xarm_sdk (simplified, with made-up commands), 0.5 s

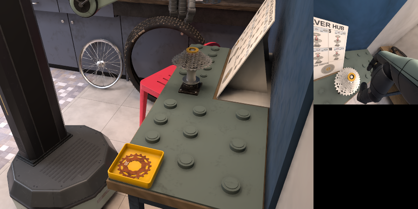R 645 116 237, 1 0 -100, 70 -71 1, 28, tips 22 24 129, 22 89 130, 8 52 89, -14 49 79. Camera 1033 -659 530, -44 69 -57, 85 52 -3
arm.set_servo_cartesian([644.5, 116.5, 236.8, 179.6, -0.5, 44.7])
arm.set_gripper_position(204)
arm.move_thumb(21.9, 23.8, 128.6)
arm.move_index(22.0, 88.9, 130.2)
arm.move_middle(8.2, 52.2, 89.1)
arm.move_ring(-13.6, 48.7, 79.4)

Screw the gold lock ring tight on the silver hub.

arm.set_servo_cartesian([639.5, 115.8, 241.9, 179.7, 0.0, 46.2])
arm.set_gripper_position(206)
arm.move_thumb(21.5, 23.0, 128.6)
arm.move_index(22.4, 88.9, 130.0)
arm.move_middle(8.2, 52.2, 89.2)
arm.move_ring(-13.6, 48.7, 79.0)
